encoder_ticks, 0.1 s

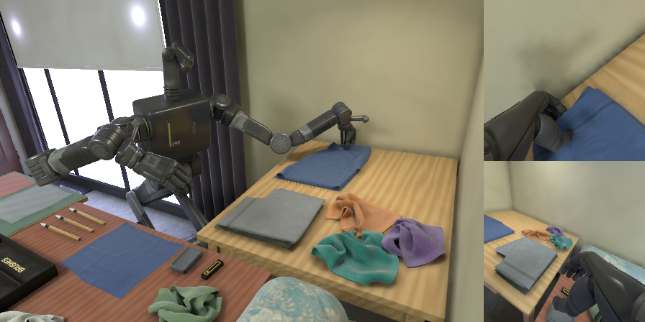R joints 96 68 -65 97 -69 64 -173, 532 -264 991, -7 42 -90, 88 44 14, 45, tips 15 17 124, 21 77 125, 4 77 125, -13 77 122, -28 79 109. L joints 63 25 45 66 -49 -92 41, 444 702 796, 2 -5 -100, 27 -96 5, 22, tips 14 -29 124, 21 -65 125, 4 -66 125, -13 -65 122, -27 -67 109. Torso joints 173. Base. Camera 1296 -636 1413, -72 57 -40, 64 77 -7
3139,2824,1306,3150,1258,2777,84,45,15,17,124,21,77,125,4,77,125,-13,77,122,-28,79,109,2761,2334,2562,2796,1486,1004,2519,22,14,-29,124,21,-65,125,4,-66,125,-13,-65,122,-27,-67,109,173,0,0,2048

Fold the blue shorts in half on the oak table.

3140,2823,1306,3150,1257,2778,85,45,15,17,124,21,76,125,4,76,125,-13,77,122,-28,79,109,2757,2329,2565,2799,1488,1003,2521,19,15,-31,124,21,-62,125,4,-62,125,-13,-62,122,-27,-64,109,172,0,0,2048
